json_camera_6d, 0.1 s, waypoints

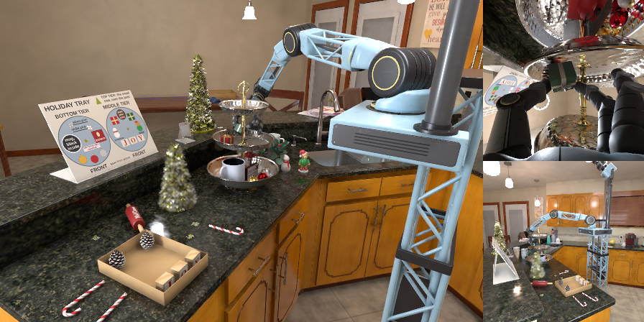R 1 -179 1620, -44 77 -46, 85 18 -50, 40, tips 0 -33 176, 30 95 177, 0 30 178, -30 95 177. Base. Camera 681, 1 -94 -35
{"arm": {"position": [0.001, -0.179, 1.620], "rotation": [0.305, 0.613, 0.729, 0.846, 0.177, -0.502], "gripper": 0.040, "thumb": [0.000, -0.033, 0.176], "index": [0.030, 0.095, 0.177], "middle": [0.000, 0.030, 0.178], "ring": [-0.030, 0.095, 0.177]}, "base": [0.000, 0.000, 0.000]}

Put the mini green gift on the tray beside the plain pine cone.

{"arm": {"position": [-0.009, -0.170, 1.615], "rotation": [0.348, 0.574, 0.741, 0.842, 0.156, -0.517], "gripper": 0.026, "thumb": [0.000, -0.025, 0.174], "index": [0.030, 0.094, 0.177], "middle": [0.000, 0.019, 0.175], "ring": [-0.030, 0.094, 0.177]}, "base": [0.000, 0.000, 0.000]}
